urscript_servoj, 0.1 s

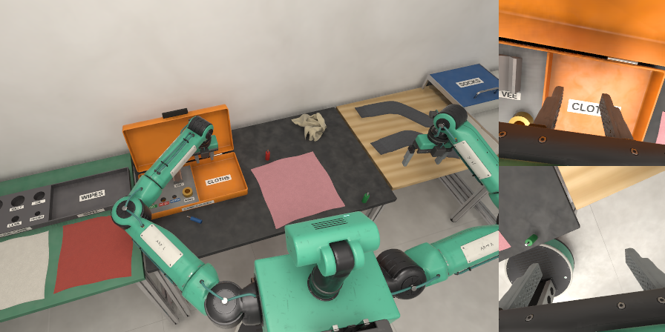R joints 143 80 -113 107 -72 116 -146, 430 -500 233, -1 0 -100, -10 -100 0, 110. L joints 96 42 -84 87 86 -95 51, 686 264 105, 15 3 -99, 12 -99 -1, 48. Torso joints 455. Base. Camera -170 224 1142, 60 -10 -79, -17 -98 0
servoj([2.5024, 1.4032, -1.9780, 1.8642, -1.2651, 2.0195, -2.5425]) # right
rq_move(0) # right
servoj([1.6696, 0.7336, -1.4692, 1.5108, 1.5057, -1.6497, 0.8917]) # left
rq_move(145) # left
set_torso([0.455])
set_base([0.000, 0.000, 0.0000])

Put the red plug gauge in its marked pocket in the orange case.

servoj([1.6708, 0.6047, -1.4724, 1.4452, 1.5306, -1.6696, 0.9578]) # left
set_base([0.000, 0.000, -0.0004])
